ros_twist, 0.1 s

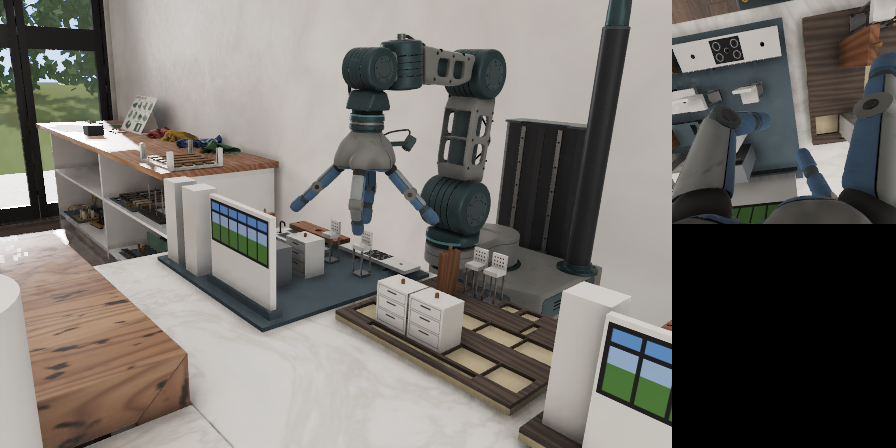R 488 12 143, 0 0 -100, 81 59 0, 53, tips 0 -36 158, 124 0 138, 0 36 158, -124 0 138. Base. Camera 1131 688 404, -63 -73 -28, -76 65 3

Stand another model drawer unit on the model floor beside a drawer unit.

twist: {linear: {x: 0.030, y: -0.095, z: -0.054}, angular: {x: 0.00, y: -0.03, z: -0.67}}
gripper: {position: 0.053}
thumb: {thumb_x: 0.000, thumb_y: 0.000, thumb_z: 0.000}
index: {index_x: 0.000, index_y: 0.000, index_z: 0.000}
middle: {middle_x: 0.000, middle_y: 0.000, middle_z: 0.000}
ring: {ring_x: 0.000, ring_y: 0.000, ring_z: 0.000}
cmd_vel: {linear: {x: 0.000, y: 0.000}, angular: {z: 0.00}}
